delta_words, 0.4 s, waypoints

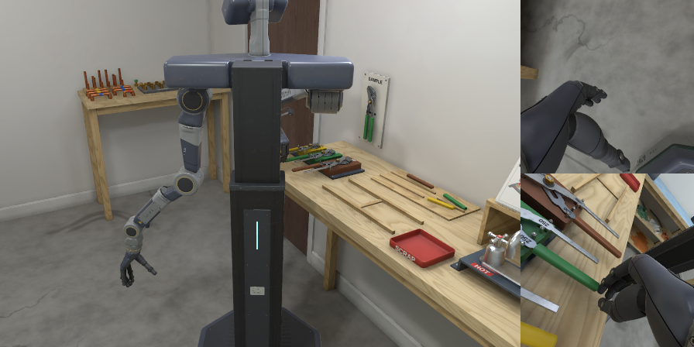R 85 717 1739, -4 100 -2, 46 0 -89, 3, tips 14 38 124, 24 56 126, 6 55 126, -10 40 66, -21 39 59. L -466 1116 1480, 47 88 -11, 86 -48 -17, 96, tips 15 12 123, 21 -106 124, 4 -106 125, -13 -107 122, -28 -104 102. Base. Camera 1612, 0 41 91, 100 0 0

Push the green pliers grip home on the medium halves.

R left 15 up 20 near 10 tipaway 0 close 1t501501501i500500500m500499499r500501499l500500500 L right 0 B500500500
